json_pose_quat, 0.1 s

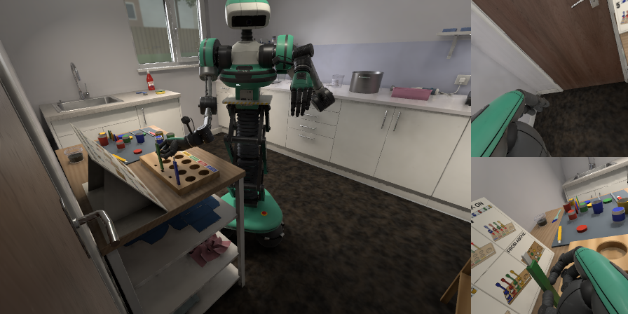R 588 -268 950, 70 -50 -51, -57 -82 3, 3, tips 18 34 106, 19 58 108, 7 45 62, -11 43 56, -22 42 51. L 419 267 1128, 0 0 -100, -100 0 0, 96, tips 15 12 123, 21 -106 124, 4 -106 125, -13 -107 122, -28 -104 102. Base. Camera 1271 239 1347, -86 -22 -46, -23 97 -3
{"right": {"position": [0.588, -0.268, 0.950], "rotation": [0.159, 0.831, -0.252, 0.469], "gripper": 0.003, "thumb": [0.018, 0.034, 0.106], "index": [0.019, 0.058, 0.108], "middle": [0.007, 0.045, 0.062], "ring": [-0.011, 0.043, 0.056], "little": [-0.022, 0.042, 0.051]}, "left": {"position": [0.419, 0.267, 1.128], "rotation": [0.002, 0.707, -0.707, 0.001], "gripper": 0.096, "thumb": [0.015, 0.012, 0.123], "index": [0.021, -0.106, 0.124], "middle": [0.004, -0.106, 0.125], "ring": [-0.013, -0.107, 0.122], "little": [-0.028, -0.104, 0.102]}, "base": [0.000, 0.000, 0.000]}

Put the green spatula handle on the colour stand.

{"right": {"position": [0.588, -0.267, 0.945], "rotation": [0.154, 0.835, -0.236, 0.473], "gripper": 0.000, "thumb": [0.018, 0.039, 0.102], "index": [0.020, 0.050, 0.103], "middle": [0.007, 0.045, 0.063], "ring": [-0.011, 0.043, 0.055]}, "left": {"position": [0.420, 0.267, 1.128]}}
